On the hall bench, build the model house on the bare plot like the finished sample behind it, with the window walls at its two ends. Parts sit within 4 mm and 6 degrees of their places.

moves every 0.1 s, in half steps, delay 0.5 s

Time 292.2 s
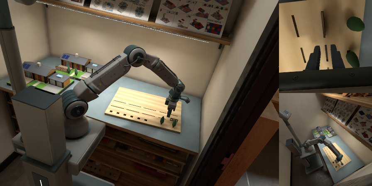C534 R583696491499600499479499402021e511594471

hold
hold
hold
R500510500502498499500
R500522500503498500500
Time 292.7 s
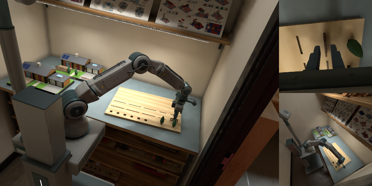C534 R590698489500600500479500402021e515600470

R499528498
R500524500
R498514501
R500508500
hold
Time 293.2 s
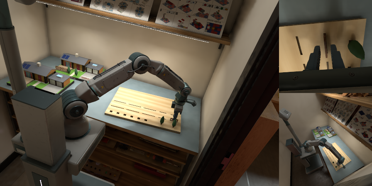C534 R590700489500600501480501402021e516601470

hold
R500498500500500500479
hold
R500500500
hold
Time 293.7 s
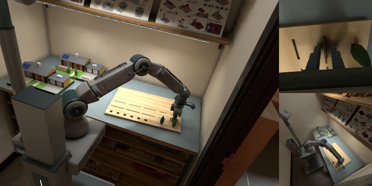C534 R590704489500600501480501402021e517603470

hold
hold
R500490500
R498480501
R487470502
